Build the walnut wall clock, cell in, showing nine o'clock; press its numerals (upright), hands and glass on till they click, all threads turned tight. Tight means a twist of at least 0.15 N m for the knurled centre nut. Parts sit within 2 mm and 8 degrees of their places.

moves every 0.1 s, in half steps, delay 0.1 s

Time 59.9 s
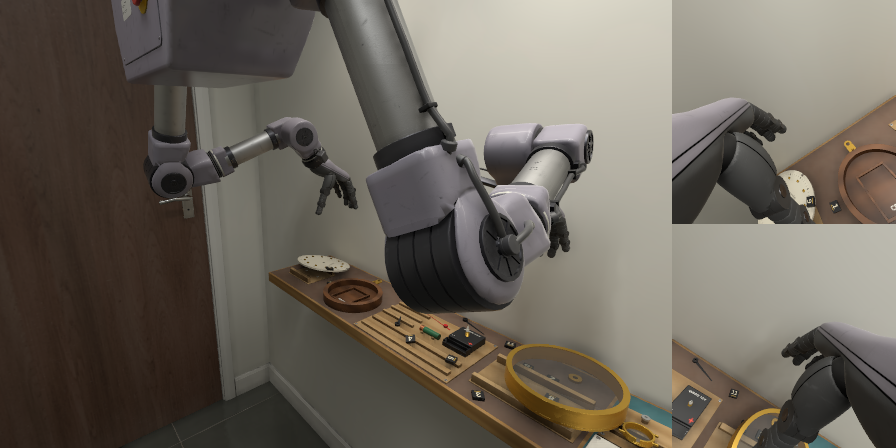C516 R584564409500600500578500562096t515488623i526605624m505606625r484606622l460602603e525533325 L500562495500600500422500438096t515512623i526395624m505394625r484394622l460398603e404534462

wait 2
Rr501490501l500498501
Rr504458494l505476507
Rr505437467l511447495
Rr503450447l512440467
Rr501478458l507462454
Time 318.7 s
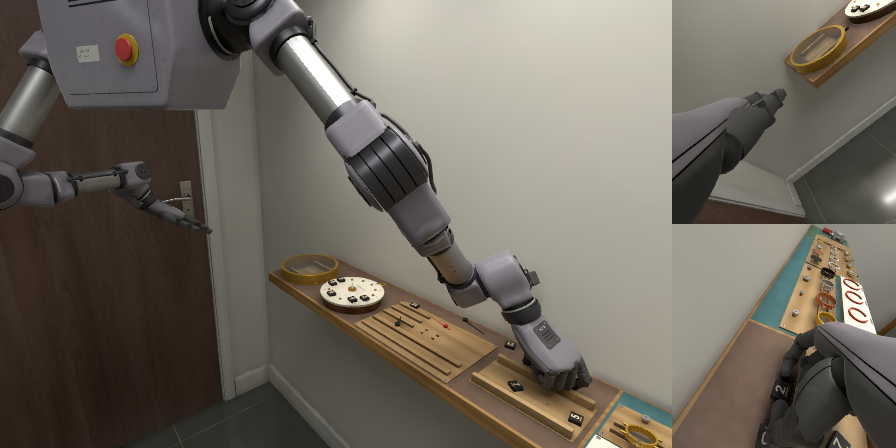C516 R599620394516596521554510416016t516525608i523567610m505543573r489540566l473537559e517522380 L380594510500600500417500444029t556396575i530357596m505347602r480355597l456377585e334533423

hold
hold
hold
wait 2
R500488500
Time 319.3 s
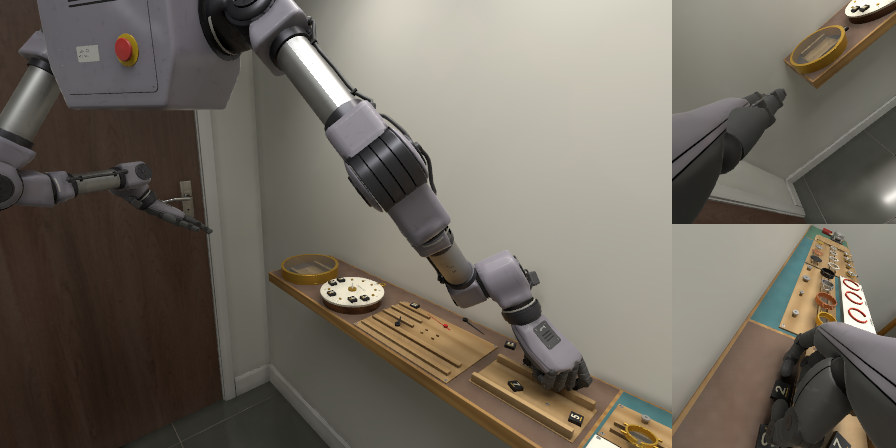C516 R599620395516596522554510416015t516525608i523567610m505543574r489540566l473537559e517522379 L380594510500600500417500444029t556396575i530357596m505347602r480355597l456377585e334534423

R500478500
R502482499
hold
hold
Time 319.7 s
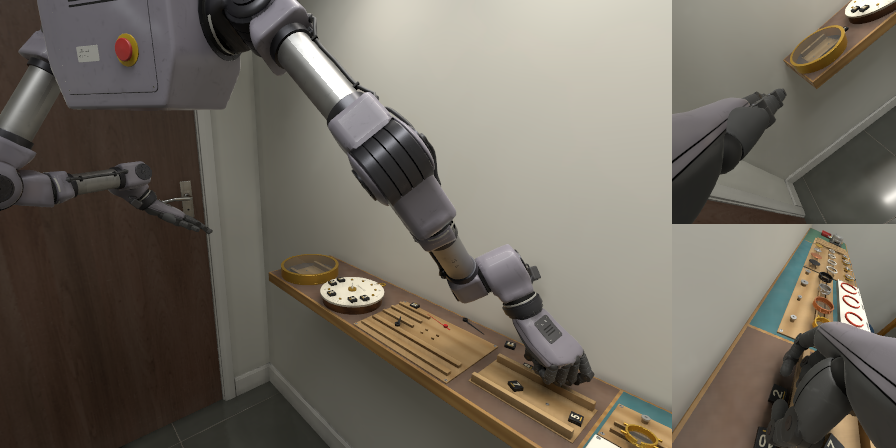C516 R599617394516596522554510417015t516525608i523567610m505543574r489540566l473537559e519519377 L380594510500600500417500444029t556396575i530357596m505347602r480355597l456377585e334534423

hold
R494488487
R489478472496496501500
R489478453484482508500
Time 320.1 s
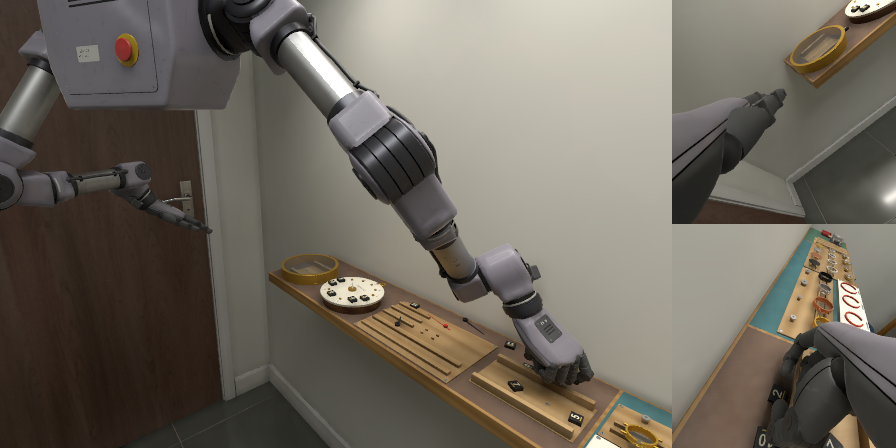C516 R599617394516596522554510417015t516525608i523567610m505543574r489540566l473537559e519517375 L380594510500600500417500444029t556396575i530357596m505347602r480355597l456377585e334534423

R493486446469468514500
R496492442458460518500
R498498444452458520500
R498502448454462519500
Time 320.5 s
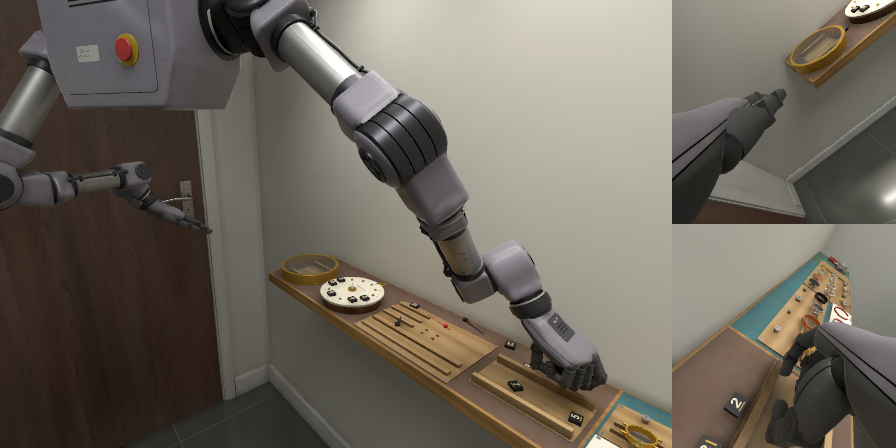C516 R596613381503600500572498430015t516525608i523567610m505543574r489540566l473537559e520512371 L380594510500600500417500444029t556396575i530357596m505347602r480355597l456377585e334534423

R498508454461470517500
R496514463472480511500
R498518475485490505500
R498514486494496502500
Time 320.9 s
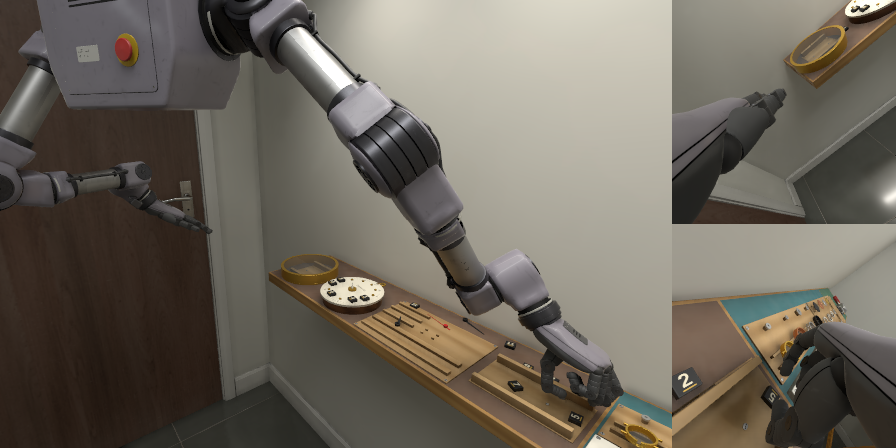C516 R596615371495597476584491447015t516525608i523567610m505543574r489540566l473537559e518518374 L380594510500600500417500444029t556396575i530357596m505347602r480355597l456377585e334534423

R500506494498498501500
hold
hold
hold
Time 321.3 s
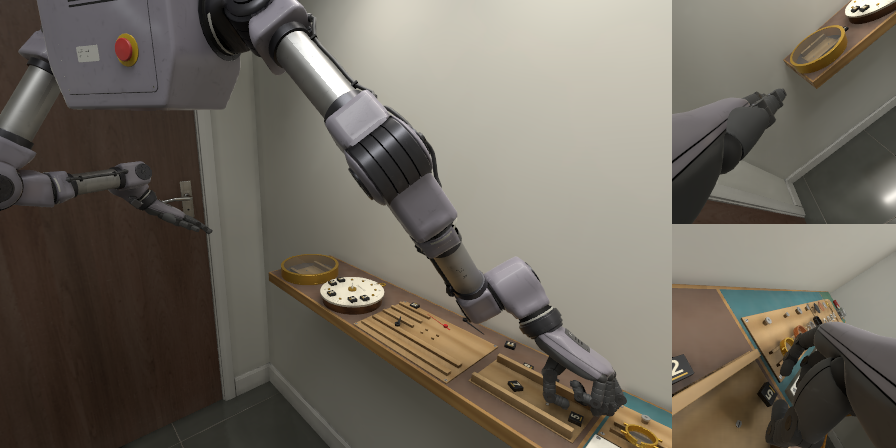C516 R596616370495596474585490448015t516525608i523567610m505543574r489540566l473537559e517518375 L380594510500600500417500444029t556396575i530357596m505347602r480355597l456377585e334534423

R500502500
R501504497
R501508497
R499510498
R498512501
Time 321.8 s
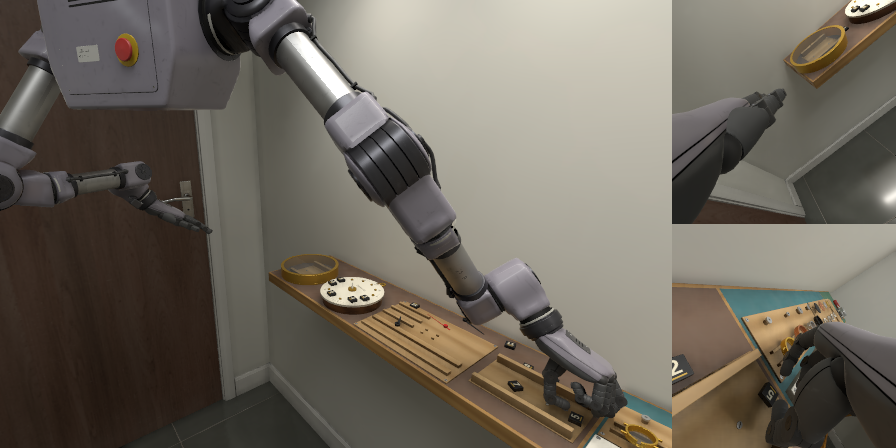C516 R596617369495596474585490448015t516525608i523567610m505543574r489540566l473537559e517520376 L380594510500600500417500444029t556396575i530357596m505347602r480355597l456377585e334534423

R501512502
R501512502
R500510500
R499508498
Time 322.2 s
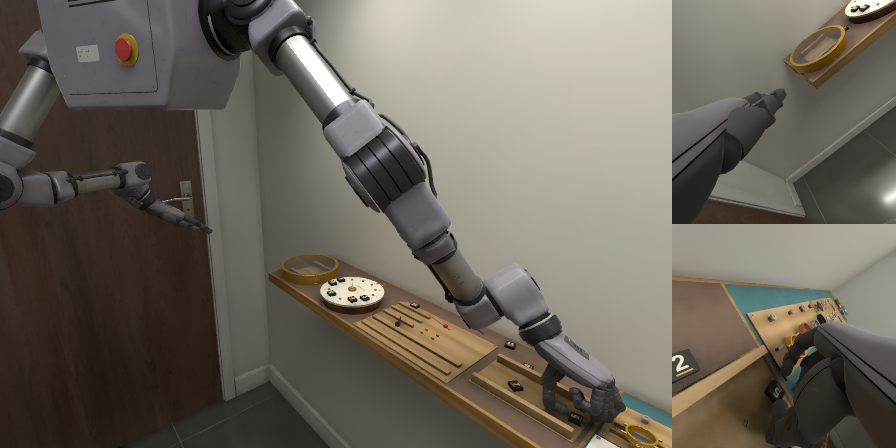C516 R596620370495596474585490448015t516525608i523567610m505543574r489540566l473537559e516522378 L380594510500600500417500444029t556396575i530357596m505347602r480355597l456377585e334534423

hold
R501502502
hold
hold
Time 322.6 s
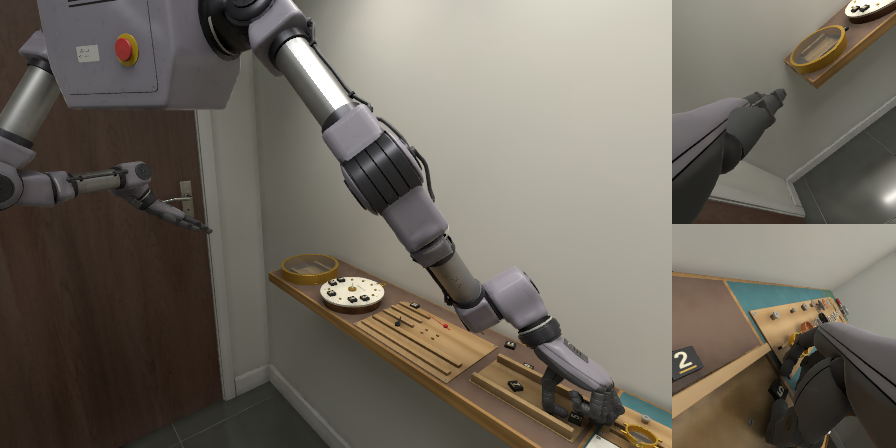C516 R596621370495596474585490448015t516525608i523567610m505543574r489540566l473537559e516523380 L380594510500600500417500444029t556396575i530357596m505347602r480355597l456377585e334534423

Rt500501500i500498500
Rt500504500i500495500
Rt500505500i500494500
Ri500494499
Ri500494499
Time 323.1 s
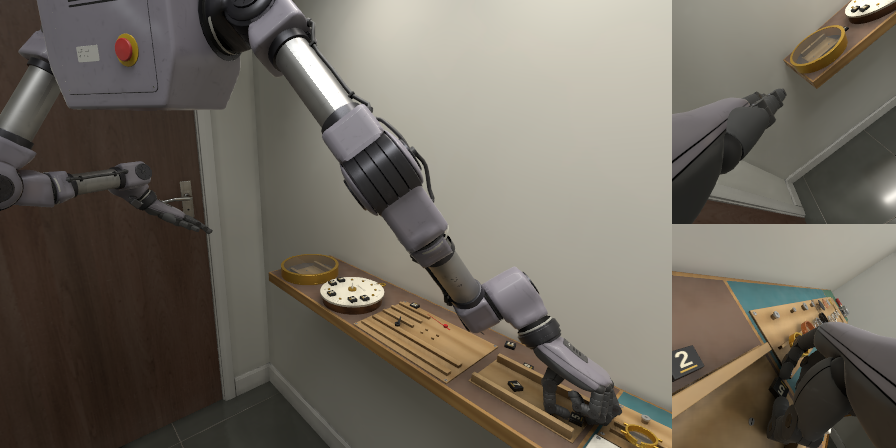C516 R596621370495596474585490448009t516529608i522562610m505543574r489540566l473537559e516523380 L380594510500600500417500444029t556396575i530357596m505347602r480355597l456377585e334534423

Rt500502500i500495500
Rt500499499i500499499
Rt501502498i500498498m500500498r500500499l500500499
Rt501505497i500495496m500500497r500500497l500500497
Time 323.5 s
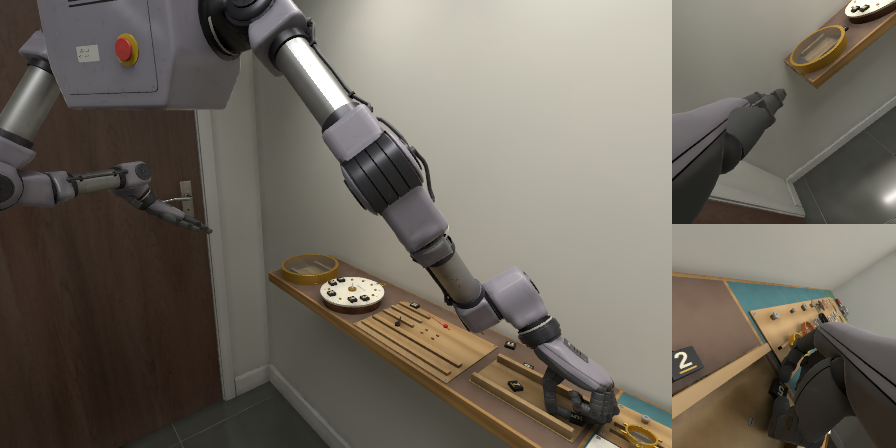C516 R596621370495596474585490448007t516529608i522559609m505543574r489540566l473537559e516523380 L380594510500600500417500444029t556396575i530357596m505347602r480355597l456377585e334534423

Rt501506498m500500497
Rt501507498i500494498m500500497r500500497l500500497
Rm500500497r500500497l500500498
Rt501507498m500500497l500500498
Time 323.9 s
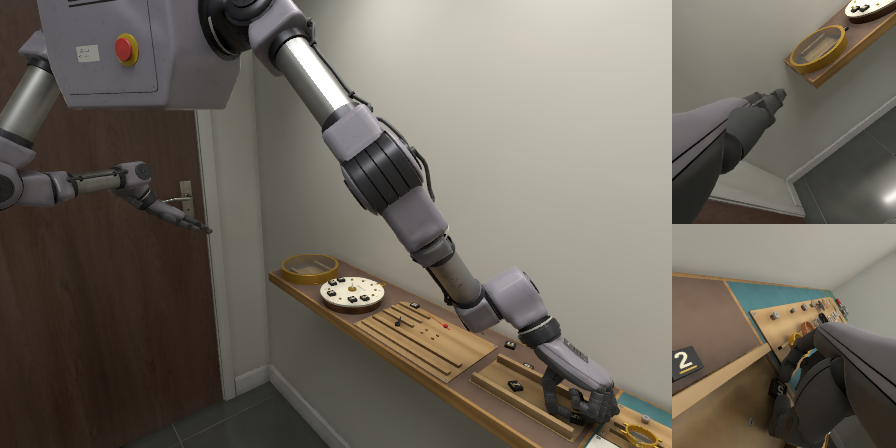C516 R596621370495596474585490448006t515530608i522558609m505543570r489540562l473537556e516523380 L380594510500600500417500444029t556396575i530357596m505347602r480355597l456377585e334534423

Ri499494498m500500497r500500497l500500498
Rm500500497r500501497l500501498
hold
R500494500m500500497r500501498l500501498
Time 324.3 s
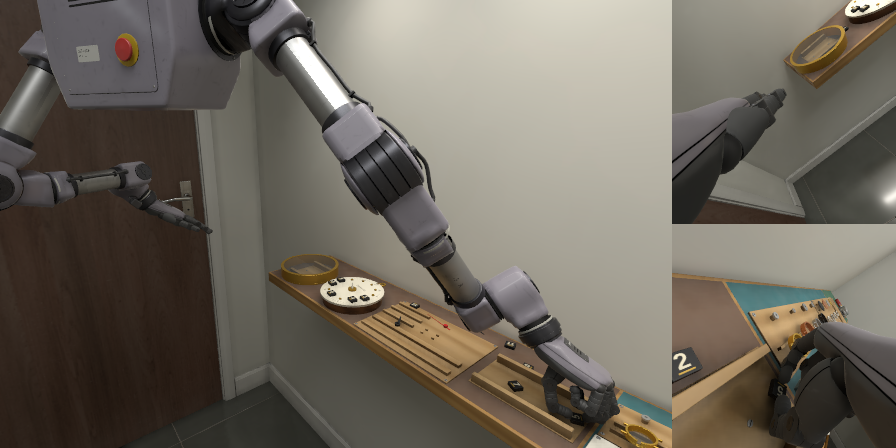C516 R596620370495596474585490448005t515530608i522558609m505544566r488541558l473538553e516523379 L380594510500600500417500444029t556396575i530357596m505347602r480355597l456377585e334534423

R498482501
R493462504499498503500t502509497i500492496m500501498r500501499l500501498
R485444511496494508500
R456446533491482524500
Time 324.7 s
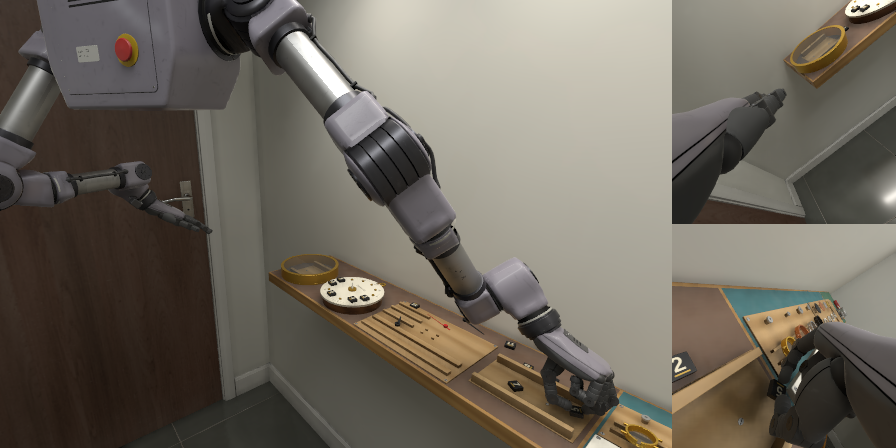C516 R595613370494596473586491450005t515531608i522558610m505544564r488542557l472539551e518515372 L380594510500600500417500444029t556396575i530357596m505347602r480355597l456377585e334534423

R422464557487468542500m500501499r500501499l500501500
R402486568485458556500
R400496568483450564500
R409502563488446565500
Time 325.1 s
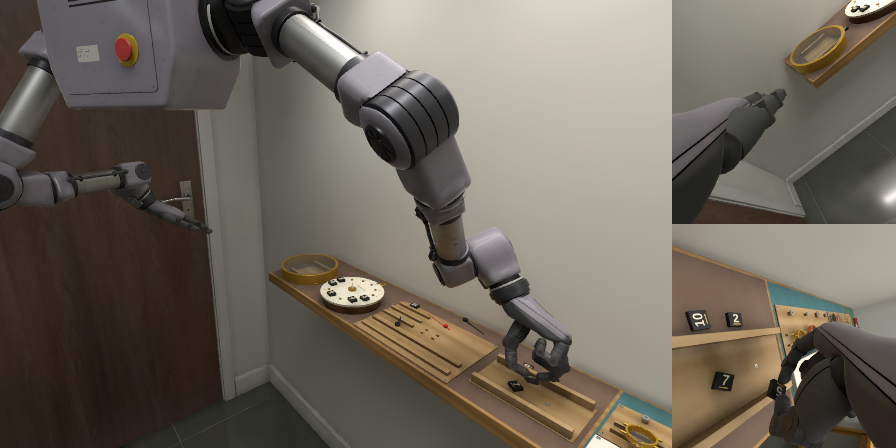C516 R579608380475588460595514471006t515531608i522558610m505545563r488543556l472540551e522505367 L380594510500600500417500444029t556396575i530357596m505347602r480355597l456377585e334534423

R416504559491444564500
R423504555495442563500
R429504553499440561500
R433504552502438558500
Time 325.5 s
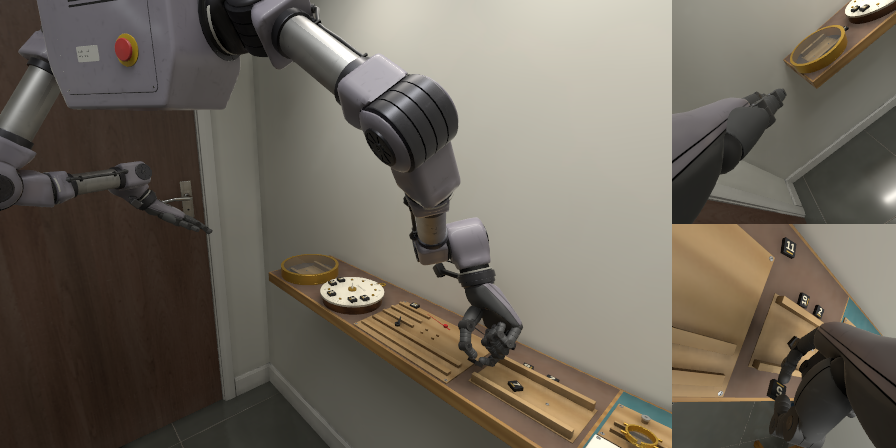C516 R561608391460570441584554506006t515531608i522558610m505545563r488543556l472540551e522506368 L380594510500600500417500444029t556396575i530357596m505347602r480355597l456377585e334534423

R437504550506438557500
R442502548510436556500
R448502547513436553500
R452500547516436549500
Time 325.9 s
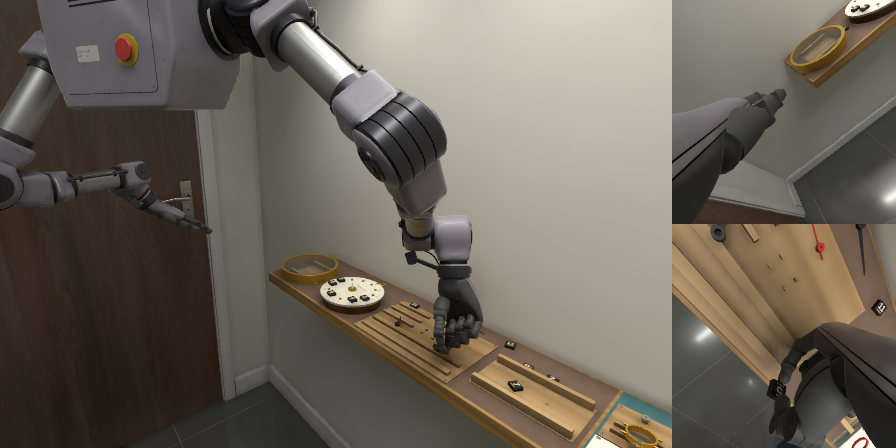C516 R548608401465558426546579540006t515531608i522558610m505545563r488543556l472540551e520511370 L380594510500600500417500444029t556396575i530357596m505347602r480355597l456377585e334534423

R453500549520434548500
R455498548521434546500
R459498547524434542500
R459498549528434541500
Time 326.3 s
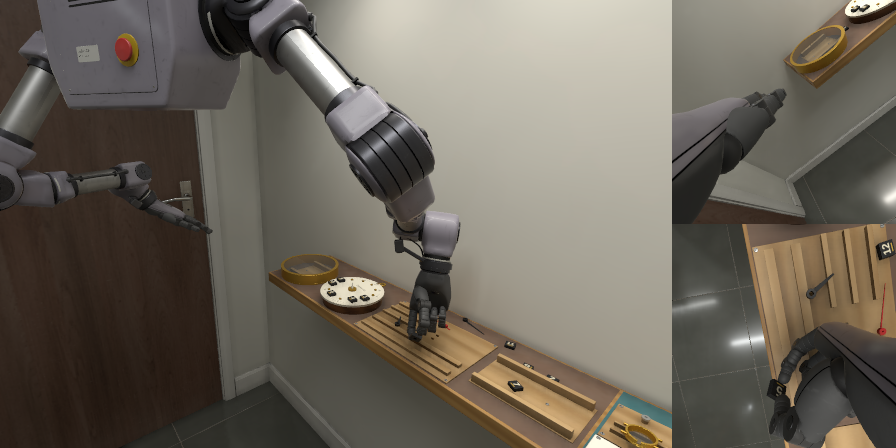C516 R538608412485561422487577562006t515531608i522558610m505545563r488543556l472540551e517518374 L380594510500600500417500444029t556396575i530357596m505347602r480355597l456377585e334534423

R463498548530434541500
R464498550532434540500
R464496552535434537500
R462496552537436534500
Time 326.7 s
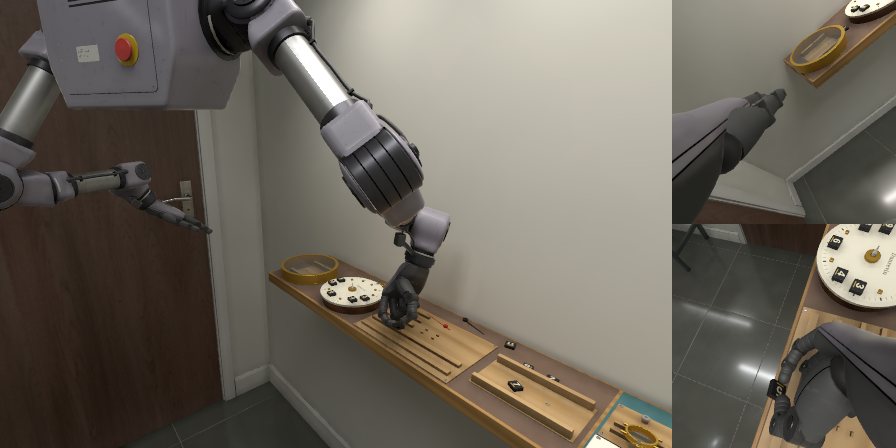C516 R532608421499573432444556561006t515531608i522558610m505545563r488543556l472540551e515522377 L380594510500600500417500444029t556396575i530357596m505347602r480355597l456377585e334534423

R461496555540436533500
R460498557542436531500
R460496557543436530500
R455498563545436529500
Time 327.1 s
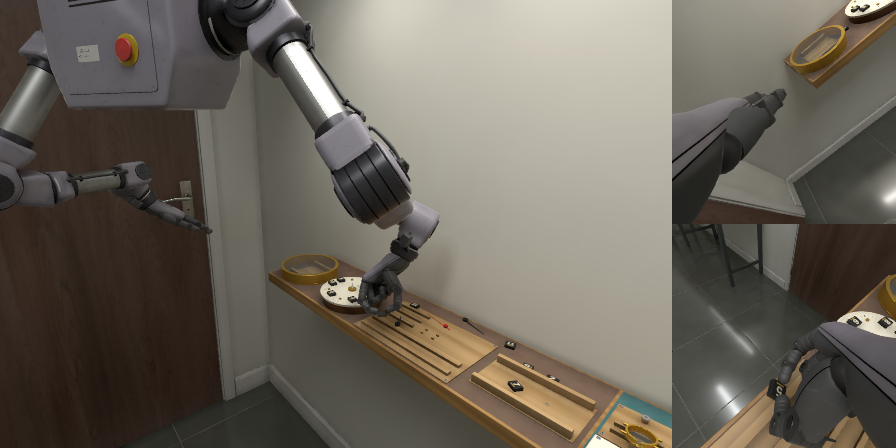C516 R522608435506592462408520533006t515531608i522558610m505545563r488543556l472540551e511528383 L380594510500600500417500444029t556396575i530357596m505347602r480355597l456377585e334534423

R454498566547438529500
R449500569549440528500
R445500571550440526500
R444504567549446522500
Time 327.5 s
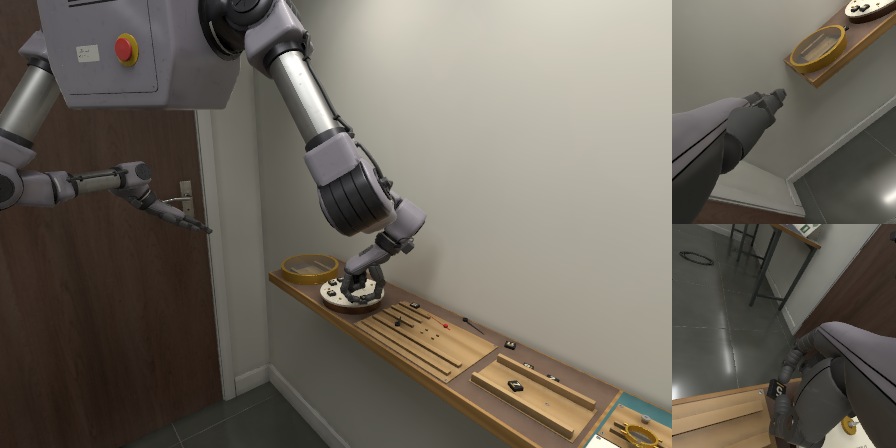C516 R511608451496600497400496492006t515531608i522558610m505545563r488543556l472540551e505536390 L380594510500600500417500444029t556396575i530357596m505347602r480355597l456377585e334534423

R445506564544454519500
R455512550532466513500
R468518538520478508500
R481514519509490503500
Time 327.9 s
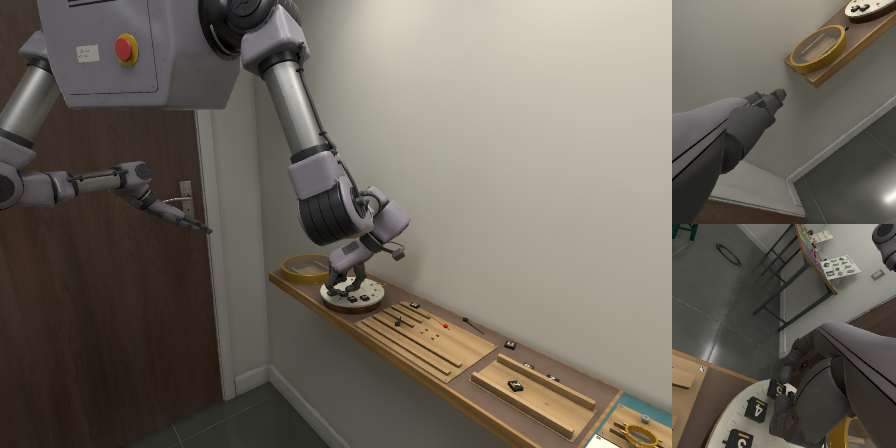C516 R501610463484597518407491465006t515531608i522558610m505545563r488543556l472540551e496542398 L380594510500600500417500444029t556396575i530357596m505347602r480355597l456377585e334534423

R494506506
R500500500500500500500
hold
R500500500
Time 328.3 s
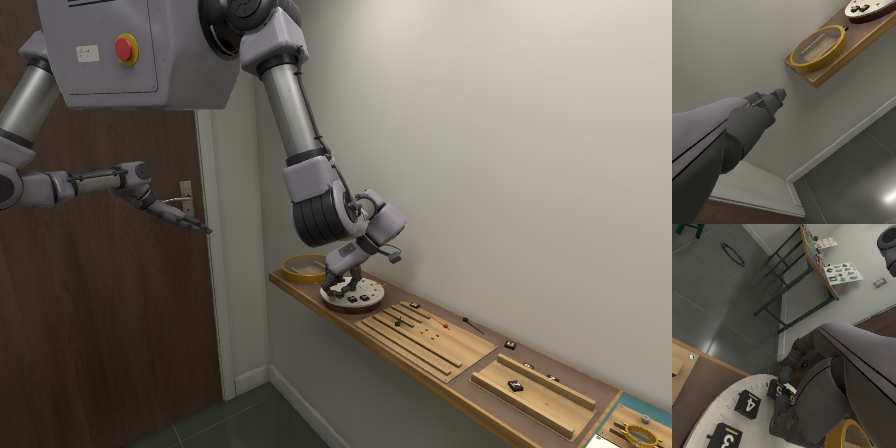C516 R500611464483597520408491463006t515531608i522558610m505545563r488543556l472540551e495543399 L380594510500600500417500444029t556396575i530357596m505347602r480355597l456377585e334534423

R501504497499504496500
R503506497495506491500
R502504499496506493500
R500500500499502496500
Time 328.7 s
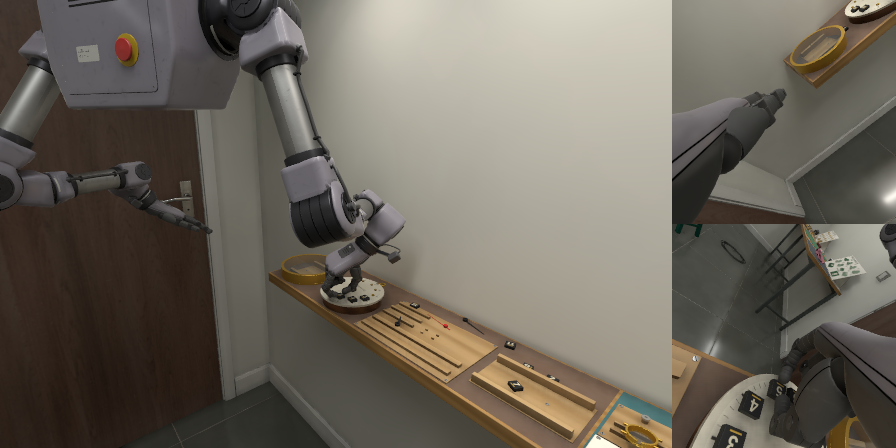C516 R501612463487598518406494466006t515531608i522558610m505545563r488543556l472540551e494543399 L380594510500600500417500444029t556396575i530357596m505347602r480355597l456377585e334534423

R500502500
R499506498
R500510500
R500508500
